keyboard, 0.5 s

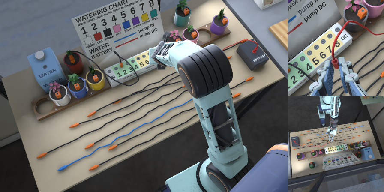R 59 1007 620, -1 88 48, 100 0 2, 13. Base. Camera 1200, -1 92 40, 100 1 0

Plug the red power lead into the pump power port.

> d22 f52 w47 i15 q13 j2 x13
